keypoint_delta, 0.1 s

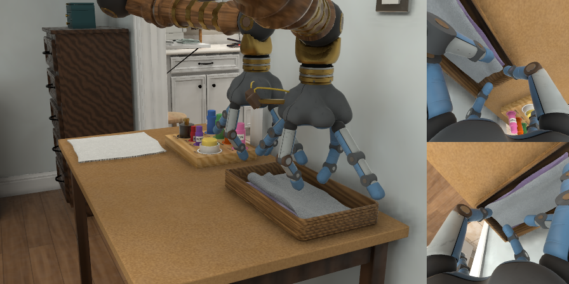R 181 306 839, 0 100 0, 82 0 57, 42, tips 0 -31 179, 146 0 157, 0 31 179, -146 0 157. L 92 308 1024, 0 100 0, -82 0 -57, 42, tips 0 31 179, 146 0 158, 0 -31 179, -146 0 157. Base. Camera 408, 0 27 96, 100 0 0

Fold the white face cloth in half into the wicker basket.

R490485498496499497503500502t500500500i500500500m500500500r500500500 L490485498496500497503500502t500500500i500500500m500500500r500500499 B500500500
